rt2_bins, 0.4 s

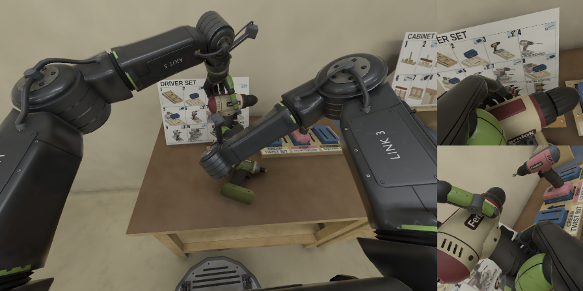R 545 -69 199, 92 28 -28, 26 -96 -8, 13, tips 14 30 122, 21 63 124, 3 53 125, -12 54 121, -27 87 109. L 564 -88 273, -14 -37 -92, -91 -31 26, 72, tips 15 -4 125, 21 -91 125, 4 -93 125, -13 -93 122, -27 -94 108. Base. Camera 106 -8 539, 70 -6 -71, -9 -100 0

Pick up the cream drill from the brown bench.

0 128 128 128 128 128 128 255 129 128 128 128 128 128 128 128 128 128 128 128 128 128 128 128 127 126 128 127 128 76 128 127 128 128 131 128 128 132 128 128 132 128 128 131 129 128 128 128
